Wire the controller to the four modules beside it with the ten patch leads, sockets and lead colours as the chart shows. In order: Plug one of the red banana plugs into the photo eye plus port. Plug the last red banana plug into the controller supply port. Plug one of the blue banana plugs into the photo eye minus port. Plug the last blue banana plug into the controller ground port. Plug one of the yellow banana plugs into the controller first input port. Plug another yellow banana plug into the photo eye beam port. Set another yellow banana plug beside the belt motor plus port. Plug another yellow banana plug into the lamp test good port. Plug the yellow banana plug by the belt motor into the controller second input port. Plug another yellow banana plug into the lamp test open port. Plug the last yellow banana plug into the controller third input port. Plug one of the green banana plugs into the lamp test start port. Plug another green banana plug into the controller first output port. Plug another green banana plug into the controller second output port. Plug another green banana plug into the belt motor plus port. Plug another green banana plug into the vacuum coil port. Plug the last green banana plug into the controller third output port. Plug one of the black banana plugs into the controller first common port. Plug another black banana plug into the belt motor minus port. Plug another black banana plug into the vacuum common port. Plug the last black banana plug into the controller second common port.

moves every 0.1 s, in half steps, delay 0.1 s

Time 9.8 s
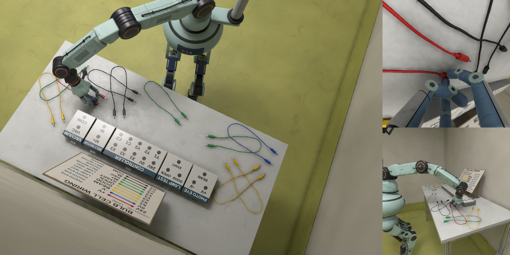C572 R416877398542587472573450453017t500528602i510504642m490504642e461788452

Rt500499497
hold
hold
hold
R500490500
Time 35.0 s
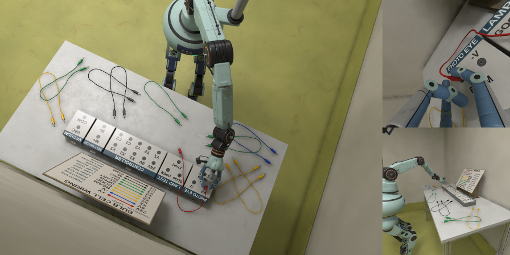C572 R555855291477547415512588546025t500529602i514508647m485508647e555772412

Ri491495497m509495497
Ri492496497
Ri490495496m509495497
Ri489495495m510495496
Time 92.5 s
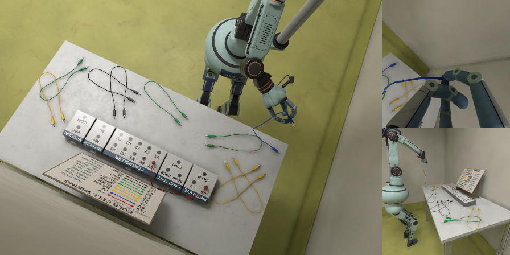C572 R624769347572539442467445423019t500528600i507500639m484506646e600710460

R541404481500488469500
R544404478500486472500
R546408475500484472500
R549412473500480475500
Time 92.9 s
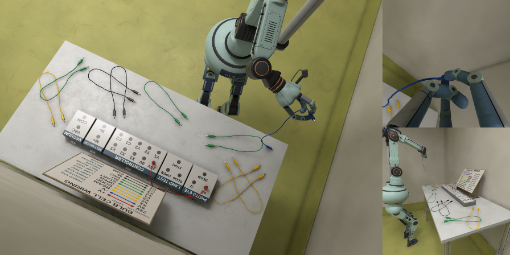C572 R635745343584520450463455419019t500528600i507500639m484506646e598710456

R548420471498480479500
R539430474500482480500
R500456489503490483500
R456478502505500486500
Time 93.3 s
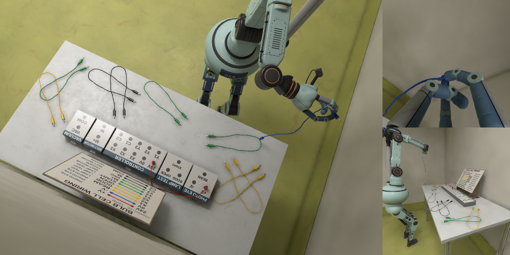C572 R643730339592509461468460414019t500528600i507500639m484506646e597711449

R428490511508506486500
R417496514511508486500
R412500515511510486500
R410500515513510487500
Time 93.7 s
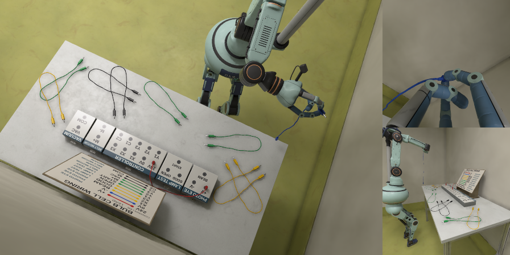C572 R626728341590503457460470413018t500528600i507500639m484506646e597711449

R410500515514510486500
R410502515514510486500
R410502515514510486500
R411500514514510486500
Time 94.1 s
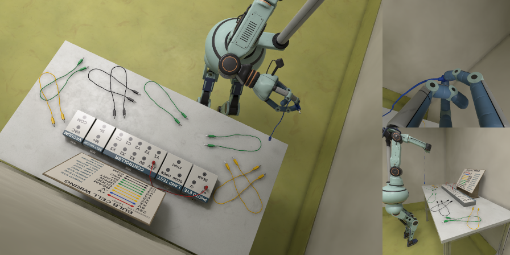C572 R606728345587498451451483414019t500528600i507500639m484506646e596711449

R411502514514510486500
R408502514514510486500
R410502515514510486500
R411502514515512484500
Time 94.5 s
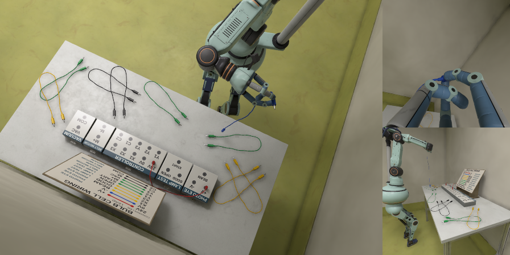C572 R587728348583495444444498417018t500528600i507500639m484506646e592712446

R410502515515512484500
R417502514514510486500
R448500508508506491500
hold
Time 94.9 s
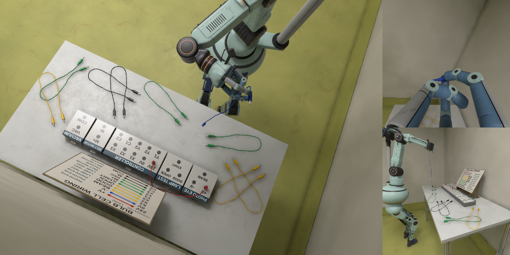C572 R568728351577493437438513422018t500528600i506500639m484506646e586713443

hold
hold
R460502506507506493500
R421502512514510486500
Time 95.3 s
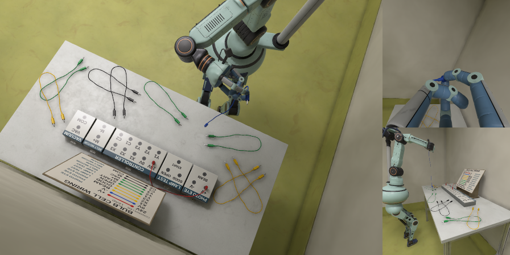C572 R567728351577492436438514423018t500528600i506500639m484506646e586713443

R407502515515512484500
R408502514515512484500
R414502514515512484500
R412502515517512483500
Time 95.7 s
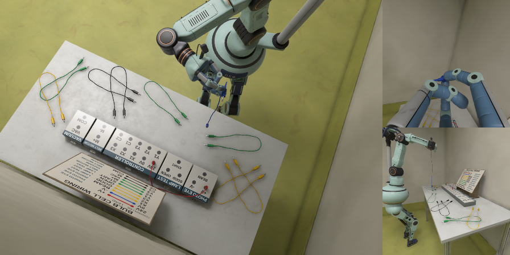C572 R546728354570492429434531431018t500528600i506500639m484507646e578715441

R411502514517512483500
R411504514515512484500
R411504514515514484500
R411504514517514483500
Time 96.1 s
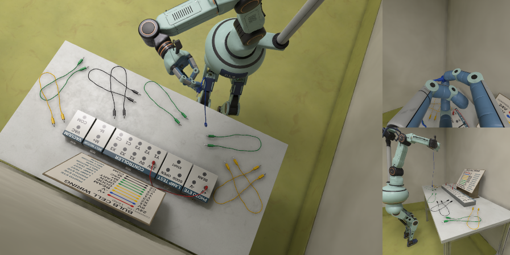C572 R526729357563494422433547442018t500528600i506500639m484507646e567719439

R410506512517514483500
R411508511515514481500
R417512508514512483500
R424520504515512484500
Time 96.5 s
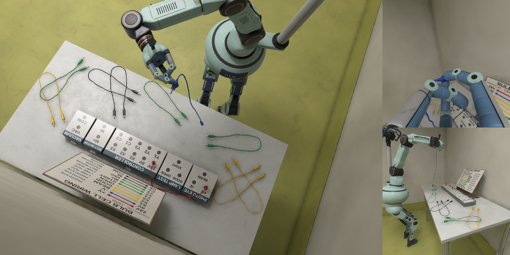C572 R507731360554496416436562456018t500528600i506500638m484507646e556724440

R438534495517514483500
R457544484517514483500
R490556470517514483500
R518570459517514483500
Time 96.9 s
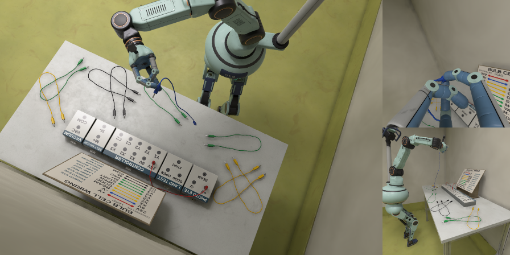C572 R494739357546501411441575470018t500528600i506500638m484507646e548729439

R533578449518514484500
R538582444520514483500
R539586443521514481500
R539586446521514481500
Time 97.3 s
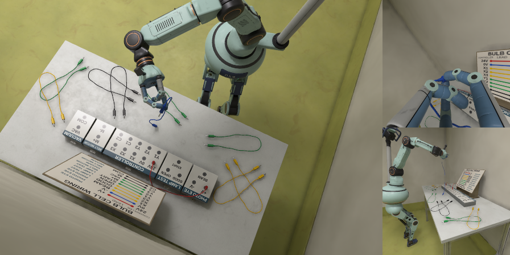C572 R501756346537507407450585487018t500528600i506500638m484507646e554727436

R540588450521514481500
R540592456521514481500
R542594463521514481500
R542594468520514483500
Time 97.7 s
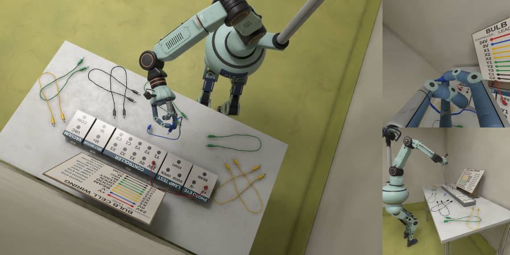C572 R509777335529516406463593505018t500528600i506500638m484507646e558726431

R541594473520512483500
R542598474520512483500
R542596477520512483500
R544598481520514483500
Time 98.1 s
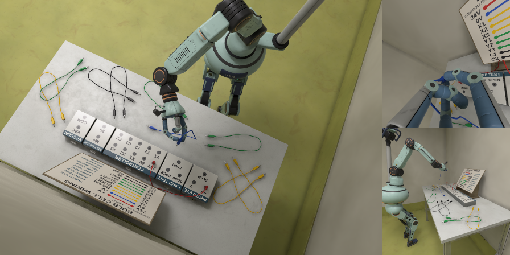C572 R518798329523526406477595520018t500528600i506500638m484507646e560728426

R542598483518514484500
R542598483518512484500
R541596484518512484500
R541598484517512486500
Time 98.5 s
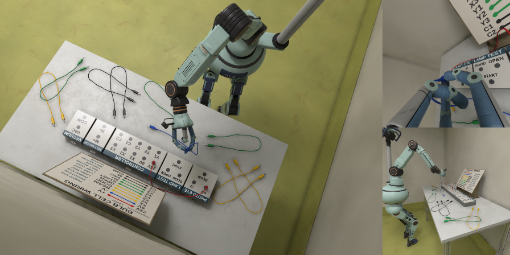C572 R527820324518536408492593535018t500528600i506500638m484507646e560732419

R542598483517510486500
R541596478517510486500
R534586474515510487500
R527570470513508490500
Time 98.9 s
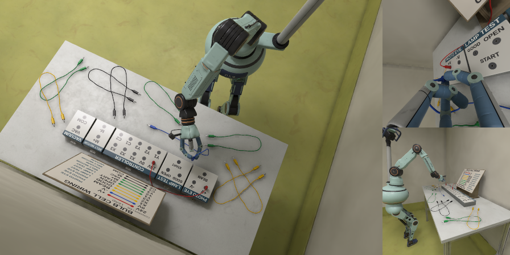C572 R536842320515545412506589546018t500528600i506500639m484507646e559740409

R519550466506506494500
R511532463
R504516476
hold
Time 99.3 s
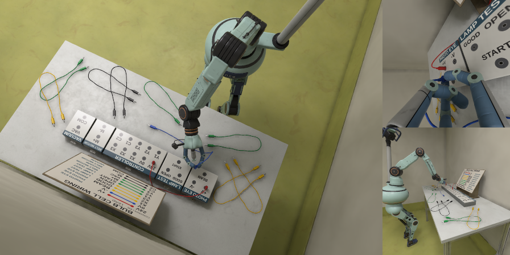C572 R540852312514548413511586549019t500528600i507500639m484507646e559747401

hold
hold
R500500500
R500500497501500499500
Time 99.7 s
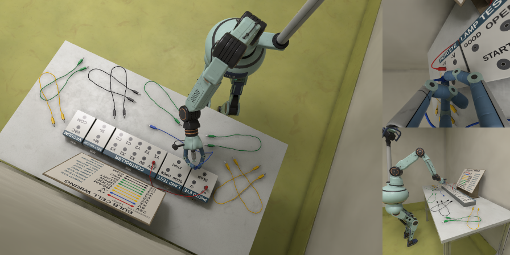C572 R540852312514548413511587549019t500528600i507500639m484507646e560748401

R497502477506502497500
R497504455511504494500
R497506446514506494500
R495508448513506496500
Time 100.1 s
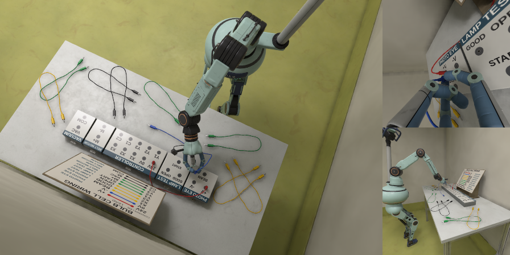C572 R539853306514552416515583554019t500528600i507500639m484507646e560749399

R495510459510506496500
R497512472507504496500
R498508484
hold
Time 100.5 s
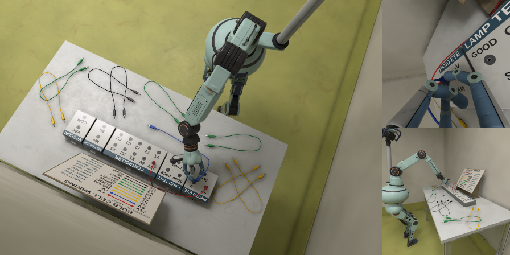C572 R538855298513557419519579559019t500528600i507500639m484507646e561753396

hold
hold
hold
R501504501
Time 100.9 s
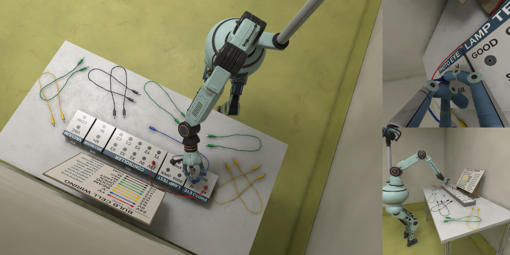C572 R538855298513557419519579559019t500528600i507500639m484507646e561754395

R501510501
R501514501
R500516500
R500516500
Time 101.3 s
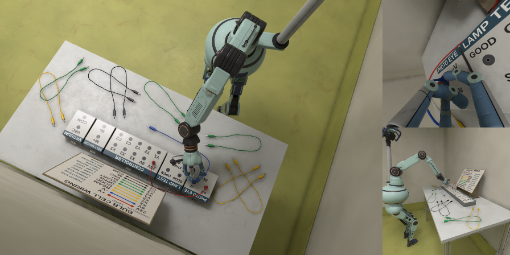C572 R539858298513557419519579559019t500528600i507500639m484507646e561755395

R500516500
hold
hold
hold
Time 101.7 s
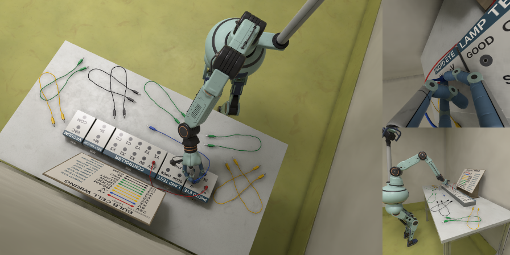C572 R539860298513557419519579558018t500528600i506500638m483504646e561757394

hold
R501502499504494507500
R504504499506490514500
R504508499504494510500
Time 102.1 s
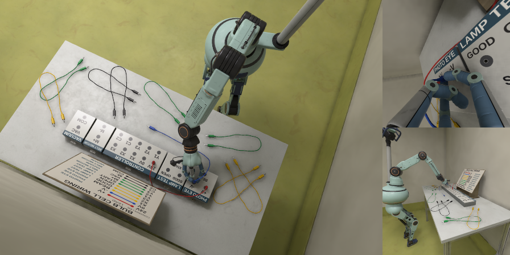C572 R539860298513559420514578560018t500528600i506500638m483504646e561757394

R503512497
R501510499
hold
hold
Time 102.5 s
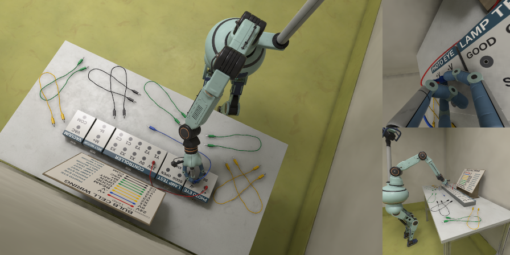C572 R539861298513560421511578561018t500528600i506499638m483503645e561757393

hold
Rt500500501i507504504m496502500
Rt500500499i507504501m493504500
Rt500499498i506503499m494504499
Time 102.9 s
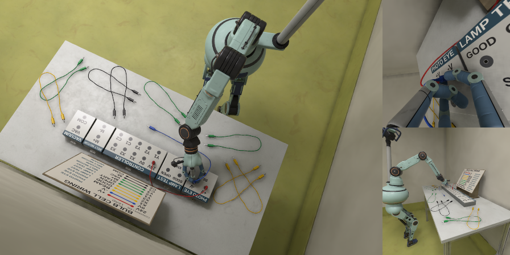C572 R539862298513560421511578561021t500528601i509501640m482503645e561757393

Ri508505501m497503500
Ri507506505m502502501
Rt500500501i501504504m505502502
Ri498502503m505502501
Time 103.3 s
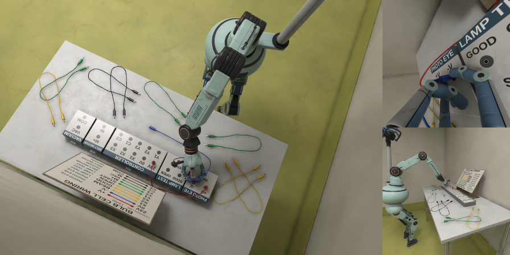C572 R539862297513560421511578561029t500527599i517508643m480508646e561757393

Ri498501503
Rt500501502i500501503
Ri501501502
Rt500501502
hold
R500498500499498501500
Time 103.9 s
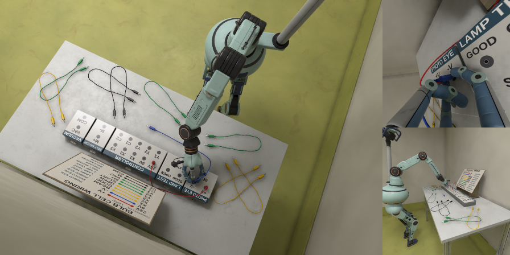C572 R539862297513560421511578561028t500528602i516509646m483509646e561757393

R503488500490492510500
R504478501482488516500
R504472501478486517500
R504474501478486517500
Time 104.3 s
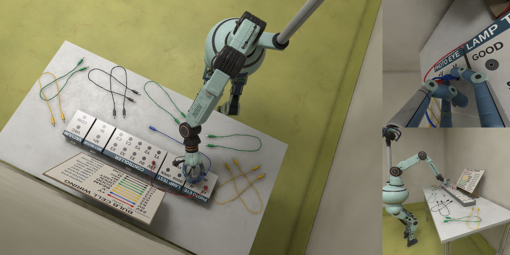C572 R540858297513554417501584554028t500528602i516509646m483509646e561756394

R501486501486492511500
hold
R500500500
hold
Ri494497500m507497500
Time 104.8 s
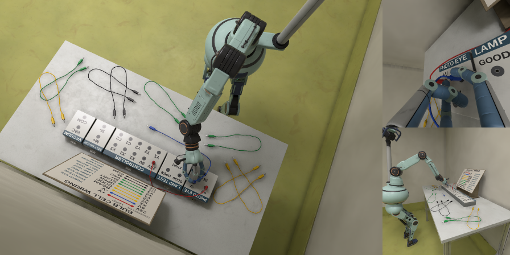C572 R540855297514548413493588547029t500529602i516509646m483509646e561756394

Ri493496500
Ri492496499m508496499
Ri491495498m509495498
Rm507496498
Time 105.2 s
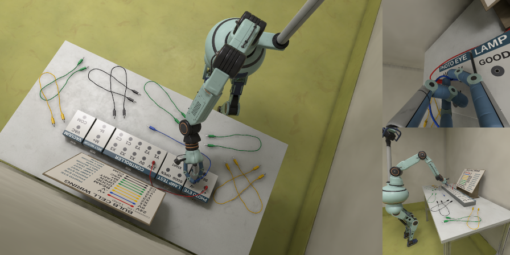C572 R540855298514548413493588547018t500529602i509505646m490506646e561756394

Ri490494495m510494496
Ri487494493m511494495
Rt500499498i486495492
Rt500499497i485496492
